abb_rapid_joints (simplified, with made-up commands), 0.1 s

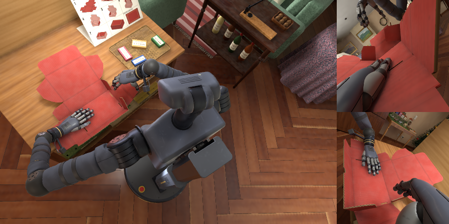R joints 42 11 -46 126 44 -97 15, 395 51 940, 2 5 -100, 51 86 6, 96, tips 15 -12 123, 21 106 124, 4 106 125, -13 107 121, -28 104 102. L joints 30 73 -70 82 160 -57 -121, 398 335 725, 11 -44 -89, -21 87 -45, 28, tips 50 -105 74, 27 -144 96, 4 -154 102, -18 -145 97, -40 -123 85. Torso joints 644. Base. Camera -82 271 1917, 24 -32 -91, -52 -84 16
T_ROB_R: MoveAbsJ [42.4,11.2,-46.1,125.6,43.8,-97.3,15.5], v10, fine, tool0;
T_ROB_R: g_MoveTo 96.0;
T_ROB_R: Set_thumb [15.1,-11.8,122.8];
T_ROB_R: Set_index [21.1,105.7,123.9];
T_ROB_R: Set_middle [4.0,106.3,125.5];
T_ROB_R: Set_ring [-12.8,107.1,121.2];
T_ROB_R: Set_little [-28.2,104.3,102.3];
T_ROB_L: MoveAbsJ [30.1,73.1,-69.6,81.7,159.7,-56.6,-121.1], v10, fine, tool0;
T_ROB_L: g_MoveTo 28.4;
T_ROB_L: Set_thumb [50.5,-105.3,74.1];
T_ROB_L: Set_index [26.9,-143.8,96.4];
T_ROB_L: Set_middle [4.3,-153.7,101.8];
T_ROB_L: Set_ring [-17.6,-144.9,97.2];
T_ROB_L: Set_little [-39.9,-122.9,85.2];
Set_torso [644.3];
Set_base [0.0,0.0,0.0];

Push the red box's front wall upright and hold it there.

T_ROB_R: MoveAbsJ [49.7,5.3,-59.9,123.9,35.9,-101.4,37.0], v600, fine, tool0;
T_ROB_R: Set_thumb [15.1,-11.9,122.8];
T_ROB_R: Set_index [21.1,106.0,123.7];
T_ROB_R: Set_middle [4.0,106.2,125.5];
T_ROB_R: Set_ring [-12.7,107.9,121.0];
T_ROB_R: Set_little [-28.4,105.0,101.8];
T_ROB_L: MoveAbsJ [30.4,72.8,-70.1,81.6,158.3,-55.5,-120.4], v50, fine, tool0;
T_ROB_L: g_MoveTo 24.9;
T_ROB_L: Set_thumb [50.8,-104.7,74.9];
T_ROB_L: Set_index [27.0,-141.5,98.5];
T_ROB_L: Set_middle [3.6,-147.8,107.5];
T_ROB_L: Set_ring [-17.7,-142.0,100.8];
T_ROB_L: Set_little [-39.9,-122.7,85.4];
